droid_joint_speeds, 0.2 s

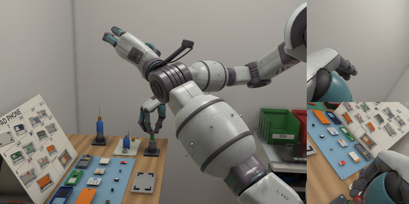R joints 41 58 -36 113 55 -59 10, 631 -279 108, -1 0 -100, 87 50 -1, 7, tips 21 44 153, 34 70 155, 9 73 154. L joints 35 40 -11 125 77 -23 51, 633 106 515, 16 -99 0, -89 -14 -43, 119, tips 21 14 152, 30 -130 154, 6 -130 154. Torso joints 530. Base. Camera 423 1155 630, 14 -95 -27, -99 -15 2

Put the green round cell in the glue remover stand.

[-0.06, -0.03, -0.03, -0.07, -0.05, 0.09, -0.04, 1.00, 0.000, 0.000, 0.000, 0.000, 0.000, 0.000, 0.000, 0.000, 0.000, 0.00, 0.00, 0.00, 0.00, 0.00, 0.00, 0.00, 0.00, 0.000, 0.000, 0.000, 0.000, 0.000, 0.000, 0.000, 0.000, 0.000, 0.000, 0.000, 0.000, 0.00]
